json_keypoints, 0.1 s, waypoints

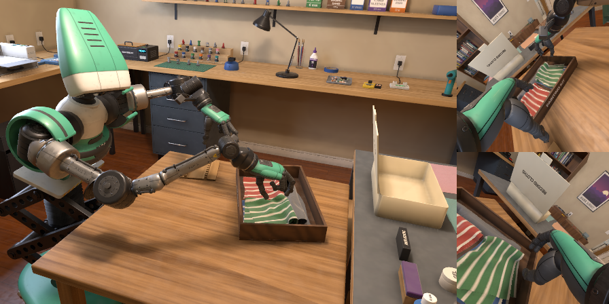R 803 -89 873, 25 10 -96, 91 31 27, 46, tips 15 17 124, 24 77 125, 6 77 125, -10 40 66, -21 39 60. L 574 94 932, 12 -7 -99, -96 25 -14, 96, tips 15 12 123, 24 -104 125, 6 -106 125, -10 -40 66, -21 -39 60. Base. Camera 856 -1016 1425, -20 89 -42, 97 24 4
{"right": {"points": [773.3, -100.4, 989.0, 773.3, -98.6, 864.6, 833.3, -78.5, 882.2], "thumb": [15.4, 16.5, 124.4], "index": [23.5, 77.0, 125.5], "middle": [6.5, 77.4, 125.2], "ring": [-10.0, 40.1, 66.3], "little": [-20.9, 39.3, 59.9]}, "left": {"points": [559.2, 102.6, 1050.3, 518.2, 108.2, 923.6, 629.5, 79.4, 939.4], "thumb": [14.9, 12.3, 123.0], "index": [23.8, -103.7, 125.0], "middle": [6.1, -105.8, 125.5], "ring": [-9.8, -40.4, 65.8], "little": [-21.4, -39.1, 59.7]}, "base": [0.0, 0.0, 0.000]}

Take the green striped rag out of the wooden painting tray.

{"right": {"points": [814.4, -86.4, 947.6, 820.3, -83.3, 823.4, 879.3, -63.0, 844.1], "thumb": [15.3, 16.3, 124.4], "index": [23.5, 77.6, 125.5], "middle": [6.5, 77.6, 125.2], "ring": [-10.2, 40.5, 65.9], "little": [-21.4, 39.3, 59.9]}, "left": {"points": [557.9, 102.9, 1050.0, 518.2, 107.6, 922.9, 629.6, 79.9, 940.0], "thumb": [14.9, 12.1, 123.5], "index": [23.8, -105.1, 124.9], "middle": [6.0, -106.0, 125.5], "ring": [-9.9, -40.4, 65.9], "little": [-21.3, -39.3, 60.0]}, "base": [-0.4, -0.5, 0.000]}
